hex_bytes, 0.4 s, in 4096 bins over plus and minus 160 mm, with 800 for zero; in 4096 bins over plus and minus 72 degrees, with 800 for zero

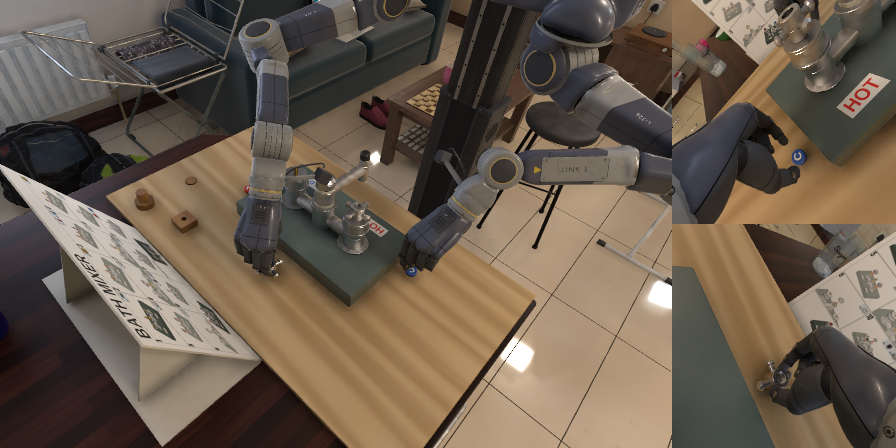R -83 672 515, 0 100 -2, -14 -2 -99, 9, tips 15 29 124, 16 63 125, 6 43 72, -10 40 64, -21 39 58. L 207 652 523, -2 100 -1, 85 2 52, 18, tips 15 -23 125, 15 -70 126, 6 -43 74, -10 -41 66, -22 -39 59. Base. Camera 713, 5 73 68, 100 -7 0

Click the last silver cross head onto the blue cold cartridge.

8047B760E8028017F1FFF80983B7CC8077C97D08018037CE8017FF7D28078017DF800800800800800800CEA800800800800800800800800800800800800800800800800800800
